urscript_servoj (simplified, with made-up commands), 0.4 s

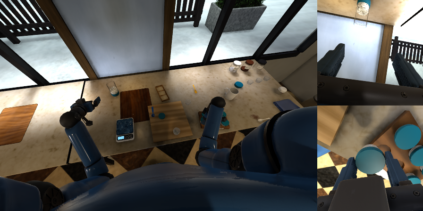R joints 32 5 100 0 -105 -77, 406 -419 112, 0 1 -100, 71 -71 0, 57. L joints 20 1 123 18 -69 -18, 576 330 312, 85 0 -53, 0 100 0, 94. Torso joints 741. Base. Head -10 57. Camera 99 -12 894, 53 -10 -84, -18 -98 0
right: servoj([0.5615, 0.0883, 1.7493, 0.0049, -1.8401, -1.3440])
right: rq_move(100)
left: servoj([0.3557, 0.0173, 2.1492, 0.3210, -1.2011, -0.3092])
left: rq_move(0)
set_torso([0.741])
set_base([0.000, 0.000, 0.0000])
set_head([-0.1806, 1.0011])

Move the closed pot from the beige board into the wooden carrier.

right: servoj([0.7059, 0.2360, 1.5545, -0.0014, -1.7890, -1.4900])
right: rq_move(126)
left: servoj([0.3571, 0.0171, 2.1490, 0.3221, -1.2009, -0.3100])
set_base([0.000, 0.000, -0.0002])
set_head([-0.1806, 1.0000])
